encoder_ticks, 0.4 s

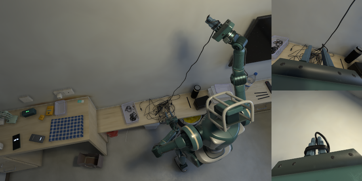R joints 145 -5 -27 25 47 -53 -72, 462 -25 1313, 82 47 33, -20 -31 93, 9. L joints 11 45 -71 108 -61 -54 105, 420 151 302, 95 -17 -25, -17 -99 1, 34. Torso joints 406. Base. Camera -151 631 1998, 48 -15 -86, -40 -91 -7
3698,1994,1742,2329,2585,1447,1233,9,2176,2559,1237,3282,1355,1435,3244,34,406,0,0,2048

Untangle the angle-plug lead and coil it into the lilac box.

3741,1993,1756,2271,2607,1420,1194,0,2218,2580,1230,3252,1383,1540,3244,40,406,0,0,2048
